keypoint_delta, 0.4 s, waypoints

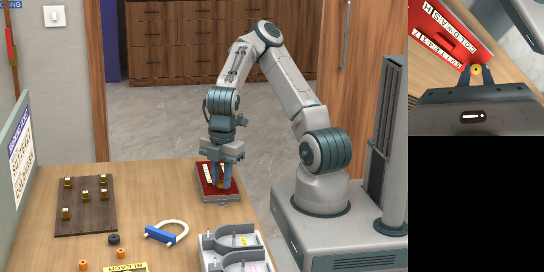R 46 684 1318, 0 100 0, 82 0 -57, 25. Base. Camera 737, 0 39 92, 100 0 0

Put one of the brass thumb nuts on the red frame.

R500507500508501495492501506 B500500500
